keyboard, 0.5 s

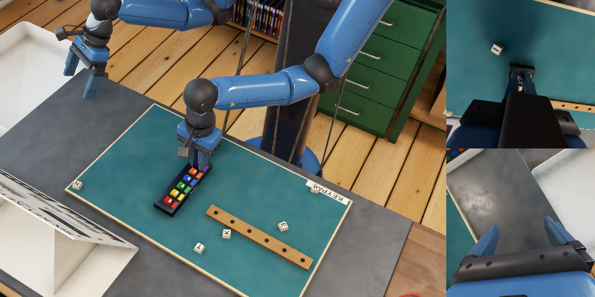R -324 921 996, -38 89 -27, -63 -3 78, 94. L -3 971 785, 1 100 0, 85 0 -52, 14. Base. Camera 1015, 4 76 65, 100 -6 0

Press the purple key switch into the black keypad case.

L> x14
